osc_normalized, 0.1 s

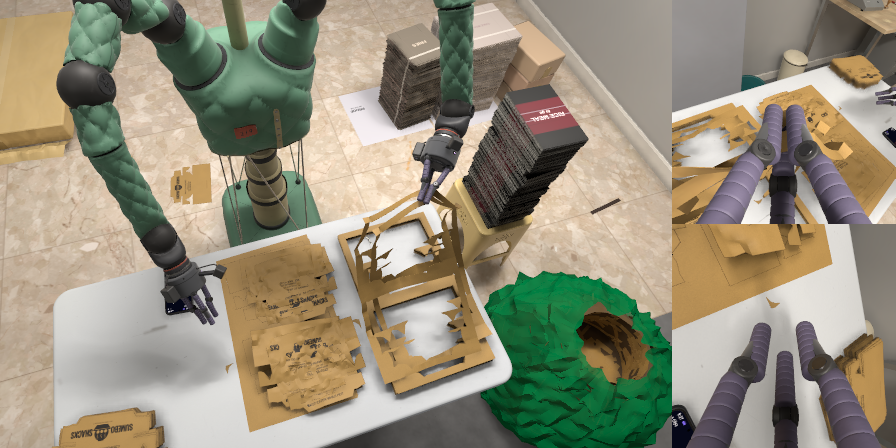R 665 -257 899, 66 21 -72, 69 23 69, 23. L 622 298 1149, 74 -63 -24, -36 -67 64, 5. Camera 1064 -86 1989, -45 18 -87, 30 95 4

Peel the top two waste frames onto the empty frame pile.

[0.000, 0.000, 0.000, 0.000, 0.000, 0.000, 0.54, -0.091, 0.006, -0.110, 0.005, 0.018, -0.001, 1.00]
